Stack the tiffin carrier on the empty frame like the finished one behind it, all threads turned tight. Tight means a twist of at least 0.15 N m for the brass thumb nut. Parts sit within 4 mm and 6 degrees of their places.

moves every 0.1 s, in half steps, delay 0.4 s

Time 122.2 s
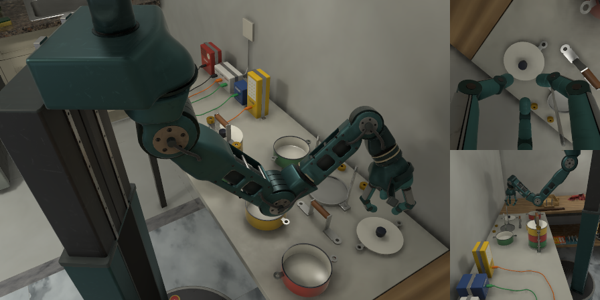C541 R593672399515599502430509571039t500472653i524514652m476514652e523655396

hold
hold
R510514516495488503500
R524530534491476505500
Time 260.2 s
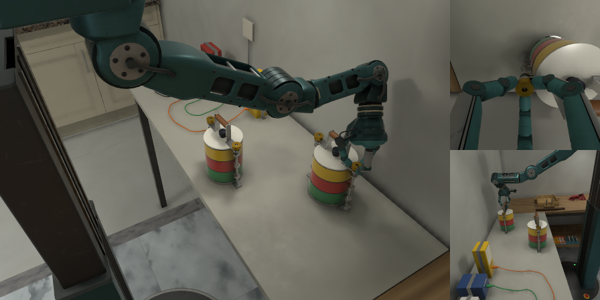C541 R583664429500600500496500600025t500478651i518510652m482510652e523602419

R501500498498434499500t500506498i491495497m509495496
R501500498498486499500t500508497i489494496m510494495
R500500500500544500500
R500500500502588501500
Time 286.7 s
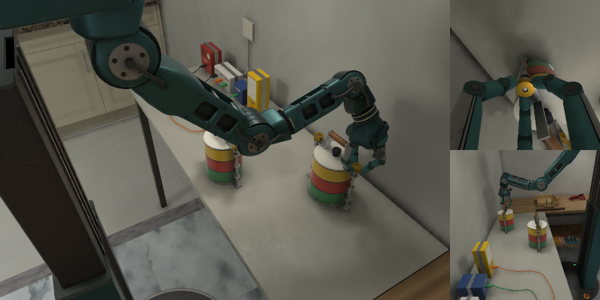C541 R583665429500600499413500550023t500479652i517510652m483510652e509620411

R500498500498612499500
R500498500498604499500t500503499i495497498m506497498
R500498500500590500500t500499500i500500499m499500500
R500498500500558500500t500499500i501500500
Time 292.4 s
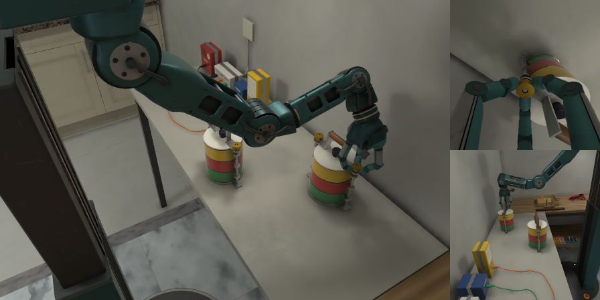C541 R583665429500600500436500577022t500482651i517510651m483510652e512616414

R501500496500530500500i479488487
hold
R497500498500504500500
R497500498
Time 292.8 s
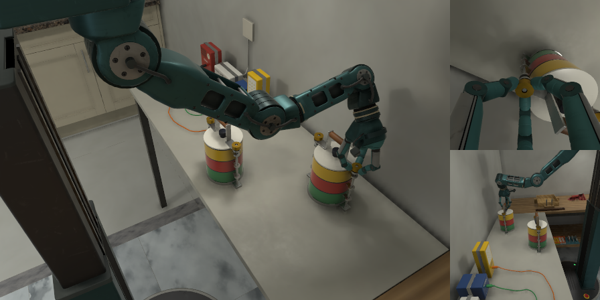C541 R583665429500600500457500590020t500481651i516509651m484509651e515612416

Rt500511494i483490490m517491490
Rt500504498i494496497m506497497
Rt500499500i501500500m499500500
Rt500499500
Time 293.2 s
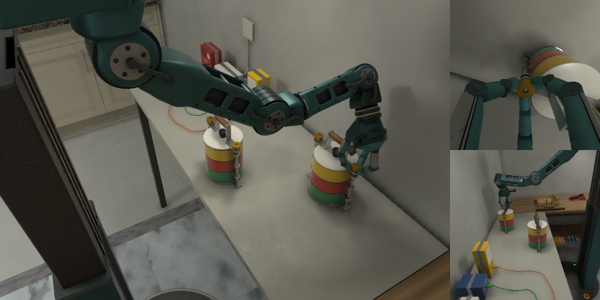C541 R583665429500600500465500594020t500482651i517510651m485509651e517610417

Rt500498500i501501500m499501500
Rt500498500i502501500m499500500
Rt500498500m500500499
R500496500t500499500i502501500m500500499
R500472500
R500442500500498500500
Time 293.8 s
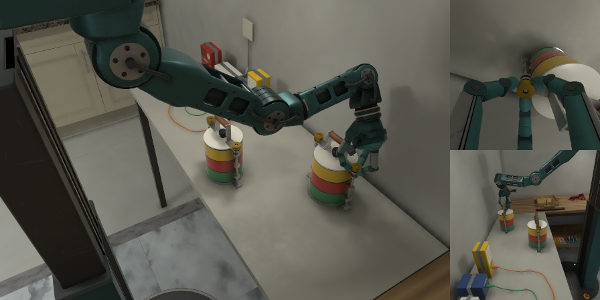C541 R583665428500600500466500594025t500480651i518511651m481511652e517610417

R496416502502482504500
R488408508505464509500t500496501i503502501m496502501
R478426534507446511500t500495501i504502501m495503501
R470454563508432506500t500495501
R463478588509424502500t500497501
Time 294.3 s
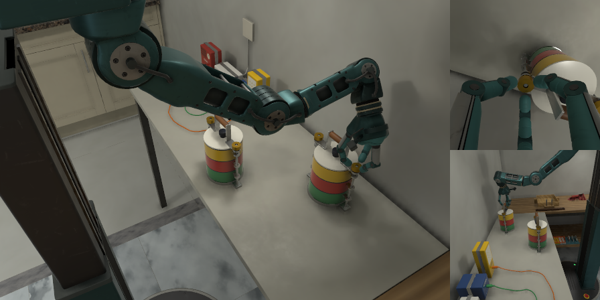C541 R583657428500600500464500593028t500478651i520512651m481511651e518609417

R457492602508424499500
R453504603507424495500t500499500
R454512593505424494500t500499500
R458522569503424492500
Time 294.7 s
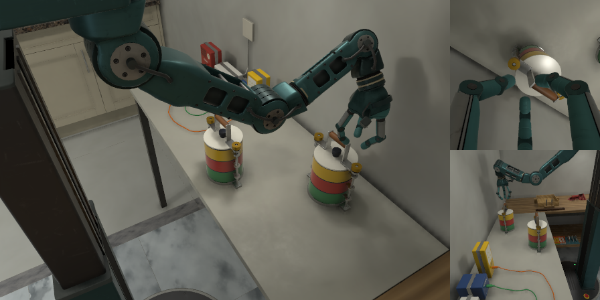C541 R578644437494600503429493570037t500474652i523513652m477513652e514611420

R467528545501426493500
R477536523498428493500
R485542506498432493500
R492546497499448494500
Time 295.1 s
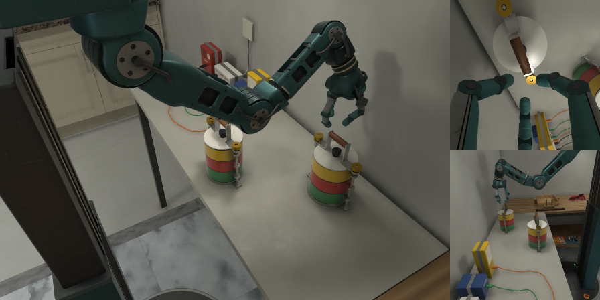C541 R569644456494600504404494527038t500472652i524514652m476514652e508615424

R498544496500466497500
R500530497
R500512497500496500500
hold
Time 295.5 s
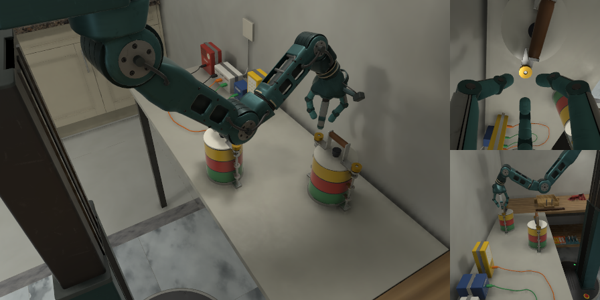C541 R564653463499600500405499469039t500472652i524514652m476514652e499624420

hold
R500514503
R502530504t500502500i498499500m502499500
R500534503i498499499m502499499
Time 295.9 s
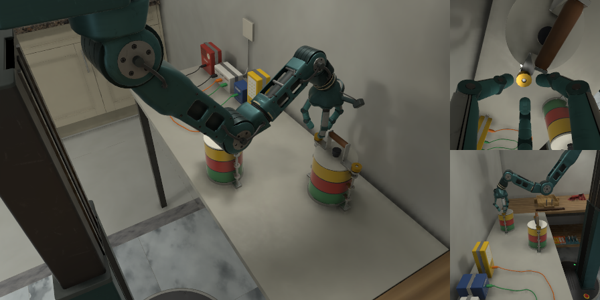C541 R564658462500600500409500459039t500472652i524514652m476514652e498625419

R500526500t500506498i493496497m507496497
R500514500t500501500i499500500m501500500
Rt500504499i495497499m505497499
R500500500t500499501i502501502m498501502
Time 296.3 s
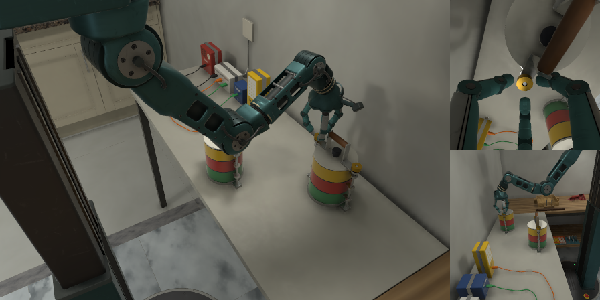C541 R564662462500600500409500459037t500473652i523513652m477513652e498626418

Rt500501500i499499500m501499500
Rt500505498i494497498m506497498
Rt500510496i488493494m512493494
Rt500500501i502501501m499501501
Rt500496502i502501501m498501501
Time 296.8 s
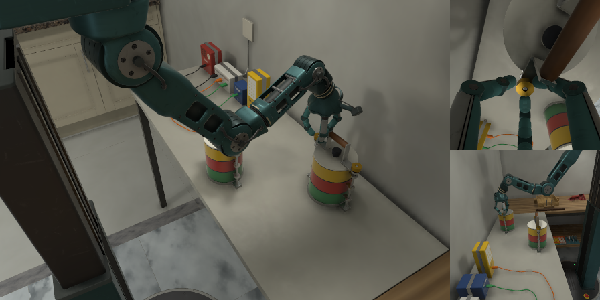C541 R564664463500600500409500459029t500476652i520511652m480511651e497626418

Rt500501500i496498499m504498499
Rt500507497i489494495m511494495
Rt500511495i486492493m514492493
Rm512493494
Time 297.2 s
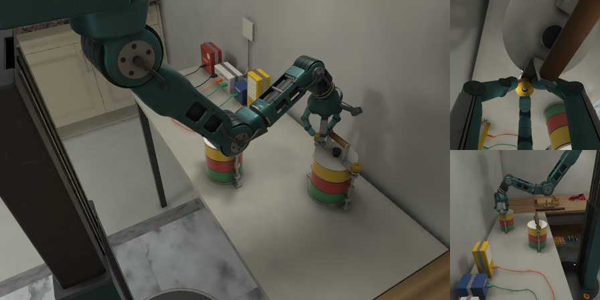C541 R564664462500600500409500459025t500479651i518510651m482510651e497626418

Rt500508497m512493494
R500498500501506498500
R500498500500542500500
R502500501500580500500
R502500501500598500500
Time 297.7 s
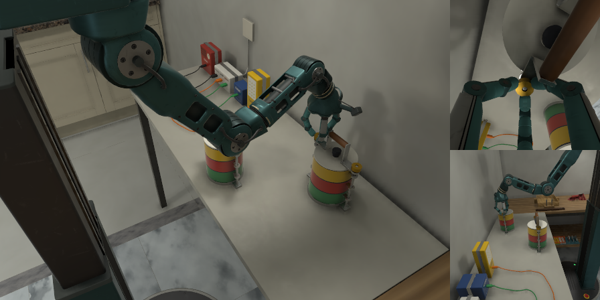C541 R564665462500600500409500459022t500481651i517510651m484509651e497626418

R500498500500600500500t500506498i491495496m509495496
R502500501500594500500t500502499i497498499m503498499
R503500500498574499500t500499500i501500500m499500500
R501498498498510499500
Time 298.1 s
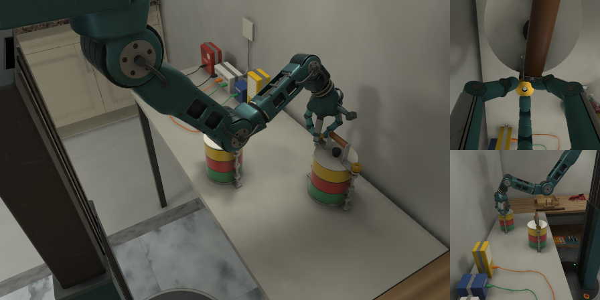C541 R564665463500600500400500506021t500481651i516509651m484509651e497624422

R500500500500444500500t500499500
R498500499500410503500
R500500497500400500500t500497501i502501501m500500501
R501500498500398500500m501499501
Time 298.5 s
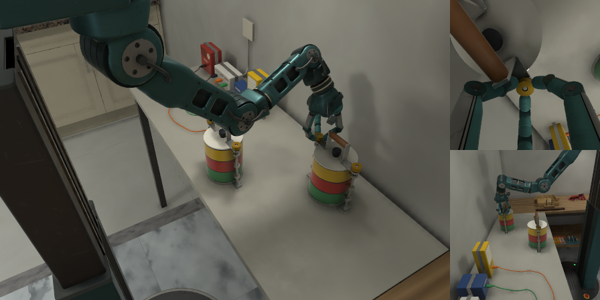C541 R564664463501600500412501548025t500479651i518511652m482510651e500619427

R500502500500406500500t500501500i498499500m502499500
R502500501501444498500t500507497i492495496m508495496
R501500498503492500500t500511496i486492493m513493493
R500500500502546501500t500510496i487492493
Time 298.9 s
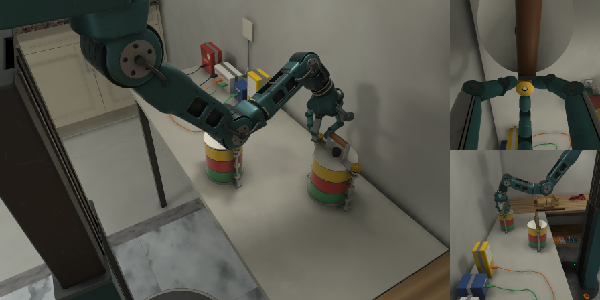C541 R564664462500600499402500480028t500477652i519511652m481511652e497625420

R500500500500584500500t500508497
R500498500500600500500m512493494
R500498500500600500500t500505498i491495496m509495496
R502498501498592499500t500502499i497498499m503498499
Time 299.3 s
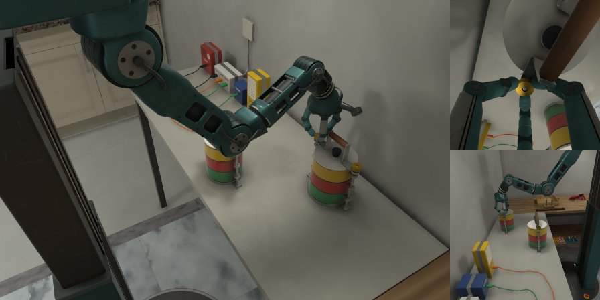C541 R564665462500600500407500463022t500481651i517510651m483510651e497626418

R500498500498574499500t500499500i501500500m499500500
R501498498500512500500i501501500m499501500
R501500498499444502500
R498500499499404502500
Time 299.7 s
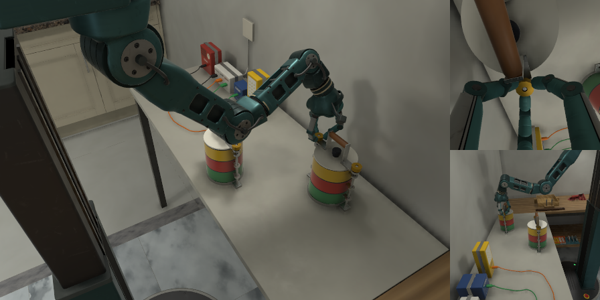C541 R564665463500600501405500532022t500481651i517510651m484510651e498622424

R498500499500400500500t500499502i502501501m498501501
R500502500503430500500t500499501i499499500m501499500
R502504501501468498500t500505498i493496497m508496497
Rt500510496i487493494m514492494
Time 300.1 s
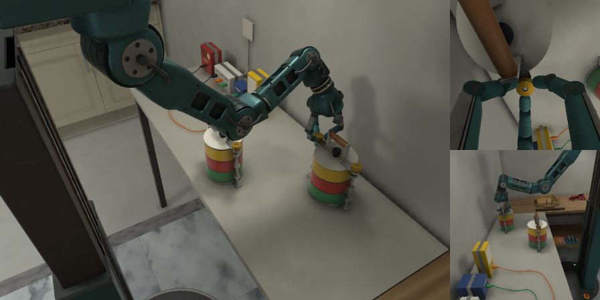C541 R564664462500600499401500516026t500479651i519511651m482510652e498623424

Rt500505498i493496498m508495497
Rt500505498i492496497m508495496
Ri491495496m509495496
Rt500507497i489494495m511494495
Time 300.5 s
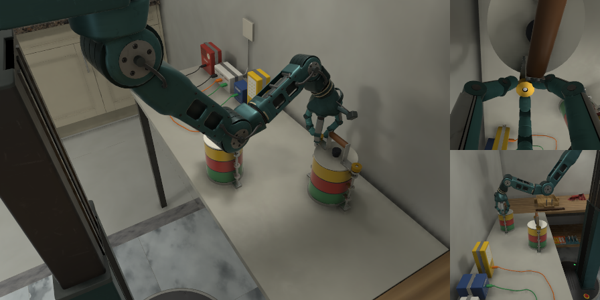C541 R564665463500600500401500484023t500480651i517510651m483510652e497625420

Rt500511495i485491492m516491491
R500500500500502500500
R500500500500520500500m516491491
R500500500500538500500i484491491
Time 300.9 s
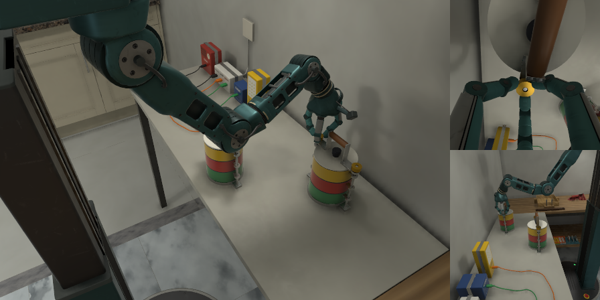C541 R564665463500600500401500484022t500481651i517510651m483510652e497625420

R500500500500546500500
R500500500500544500500t500513494i482490490m518490490
R500500500500528500500t500515493i480488488m521489488
Rt500516492i478487486m523487486
hold
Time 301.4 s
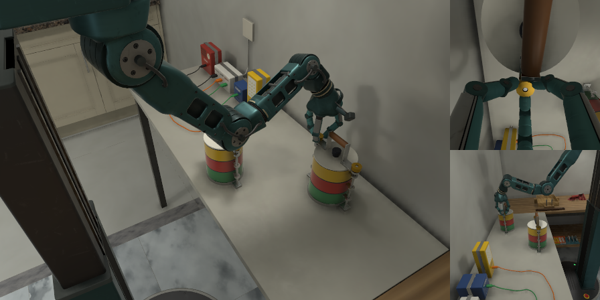C541 R564665463500600500400500498021t500481651i517510651m484509651e497625422

Rm522488486
Rt500512494i483490490m517491490
Rt500504498i494496497m506497497
Rt500499500i501500500m499500500
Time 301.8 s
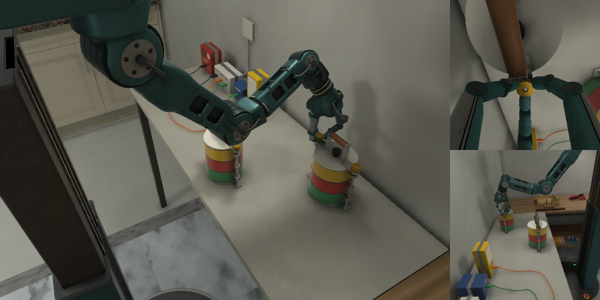C541 R564665463500600500402500518020t500482651i516510651m484509651e498623424

Rt500499500
Rt500498500i501501500m499501500
Rt500499500
R500500497500494500500
R498500499502462501500
R500500500502432501500t500500501i500500501m498501501
R501498498500446500500t500502501i498499501
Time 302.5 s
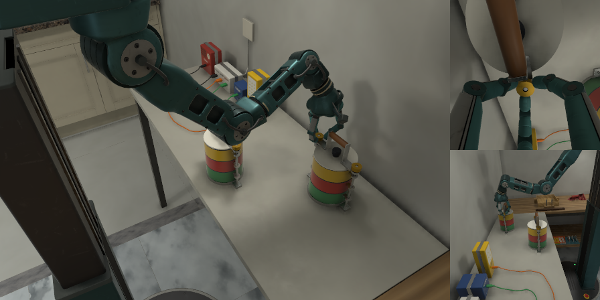C541 R564665463500600500402500518025t500479651i519511651m482510652e498623424

Rt500503501
R500500500t500499500i499500500m501500500
R500502503500504500500t500507497i491495496m510494496
R499500502500520500500t500511495i486492493m516491493
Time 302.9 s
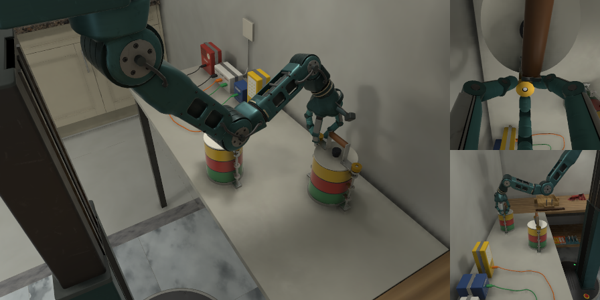C541 R564665463500600500401500487027t500479652i519511652m481511652e497625421

R499500502500536500500t500508497i489494495m512493495
R502500501500546500500t500510496i487493493m513493494
R502498501500546500500t500512494i485491491m514492492
R502498501500530500500t500514493i483490490m517490490
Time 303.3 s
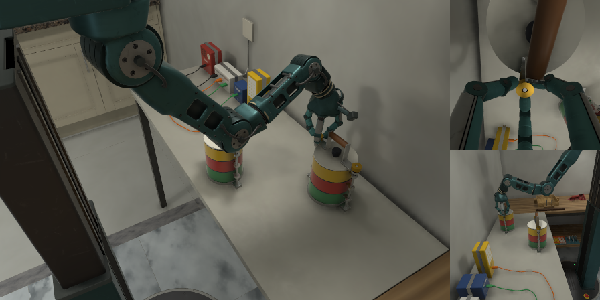C541 R564665462500600500401500486023t500481652i517510652m482510652e497625420

Rt500516492i481489489m519489489
Rt500518491i479487487m521488487
Rt500519490i478487485m522487486
Rt500514493i483490490m517490490
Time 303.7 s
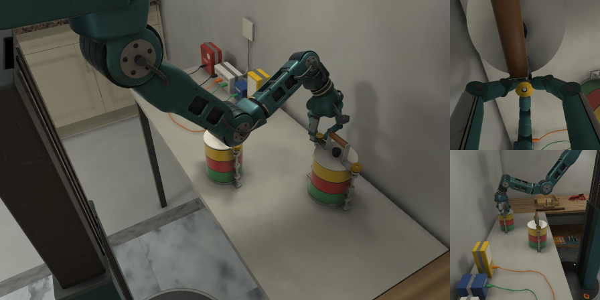C541 R564665462500600500401500516021t500481652i516509651m483510652e498623423

Rt500505498i494496497m506497497
Rt500499500i501500500m499500500
Rt500499500i501501500m499501500
Rt500498500i501501500m499501500
Rt500498500i501501500m499501500
R500502497500494500500
R498502499500462500500i500500499
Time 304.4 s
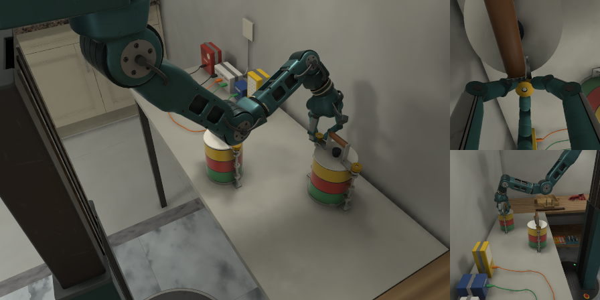C541 R564665463500600500402500518024t500480652i517510652m482510652e498623424

R498500499500432500500t500502500i498499500m501499500
R500500500500446500500t500504500i497498500m503498500
R501500498i501501501
Rt500502499i496498498m504498498
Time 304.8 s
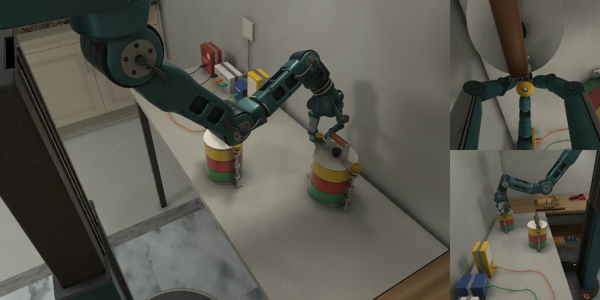C541 R564665462500600500401500513028t500478652i519511652m481511652e498623423

R500500500500504500500t500509495i487493493m513493493
R500500500500520500500t500510495i486492493m514492493
R500500500500536500500t500511495i485492492m515491492
R500498500500546500500t500512494i484491491m517490490
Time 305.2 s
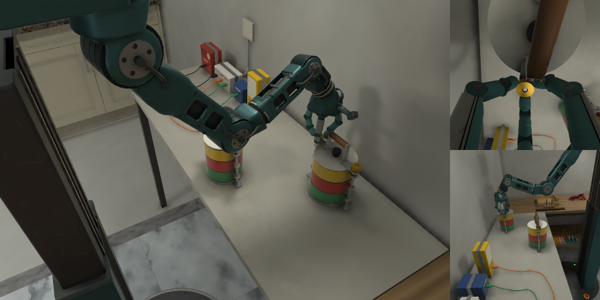C541 R564665462500600500401500483025t500480652i518511652m482510652e497625420

R500498500500546500500t500514493i481489489m520489488
R500498503498530499500t500516492i480488488m522487486
Rt500516492i479488487m523486485
hold
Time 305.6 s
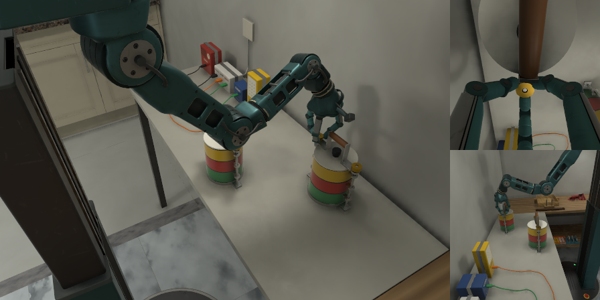C541 R564665462499600500400499501021t500481651i516509651m483510651e497625421

hold
Rt500508496i489494494m512493494
Rt500499500i499500500m501500500
Ri501500500m499500500
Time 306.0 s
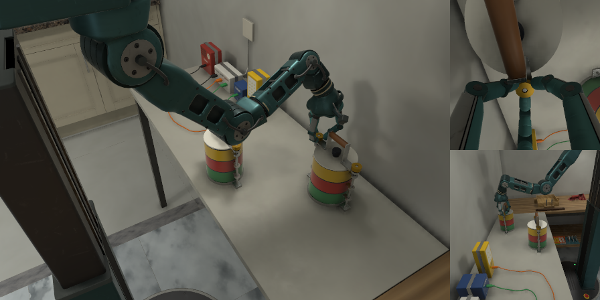C541 R564665462500600500402500518020t500482651i516509651m483510651e498623424

Rt500499500i501501500m499501500
R500500500t500499500
R500502500500494500500
R498502499502462501500
R498500499502432501500t500500501i501501501m501500501
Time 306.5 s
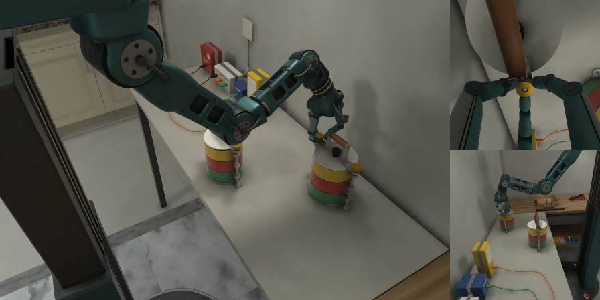C541 R564665462500600500402500518024t500480651i518510652m482510652e498623424

R500500500501448498500t500498501m503499501
R501500498500480500500m501500501
R500500500500496500500t500506498i491495496m508496496
R500500500500502500500t500512495i484491492m514492492
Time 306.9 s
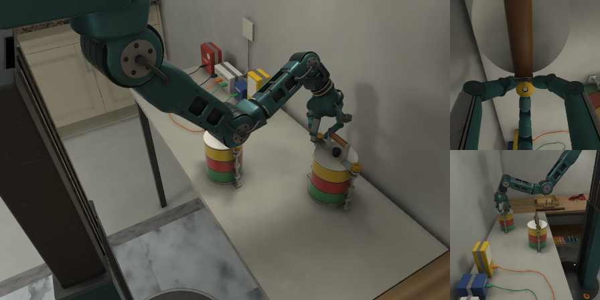C541 R564665462499600500400499500026t500479651i519511652m482511652e497624423

R500500500500520500500t500517492i479488488m520488487
R500498500500538500500t500511495i485491492m516491491
R500498500500546500500t500512495i484491491m516491491
R500498500500544500500t500513493i482489489m518489489
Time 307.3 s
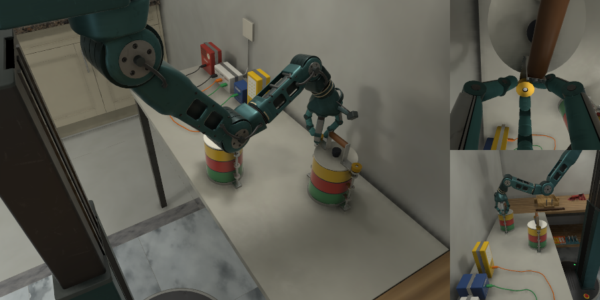C541 R564665463500600500401500483023t500480652i517510652m483510652e497625420

R500498500500528500500t500515492i480488487m521488487
R499498502500512500500t500516492i479488487m523487485
Rt500515492
hold
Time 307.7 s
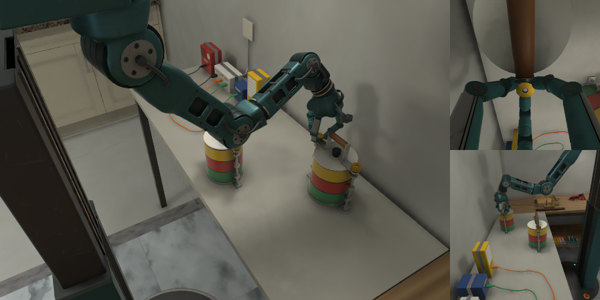C541 R564665462500600500400500509021t500481651i516509651m483510651e497624422

Rt500511495i484491491m518490490
Rt500504498i494497497m506496497
Rt500499500i501500500m499500500
Rt500499500
Rt500498500i501501500m499501500
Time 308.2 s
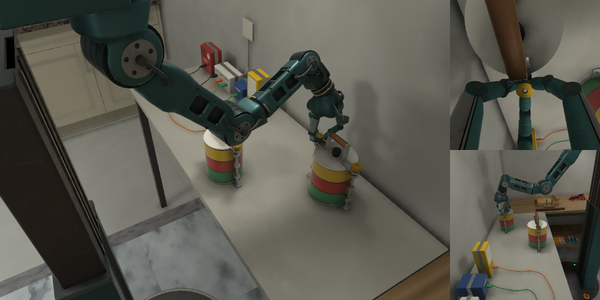C541 R564665462499600500402499518020t500482651i516509651m483510651e498623423

Ri501501500m499501500
hold
Rt500501500i499500499
Rm501500500
R500500500500494500500
R500500500500462500500t500501499i498499499
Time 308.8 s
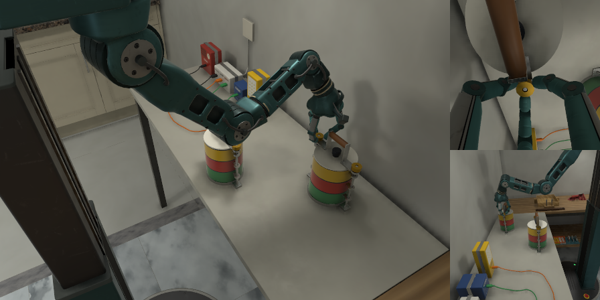C541 R564665462500600500402500518027t500479651i519511651m481511652e498623424

R500500500500432500500t500497501i502501501
R500500500501448498500t500501500i499499500m503498499
R501500498501480498500t500509497i490494495m512493494
Rt500517493i480488489m521488488
R500500500500502500500t500515493
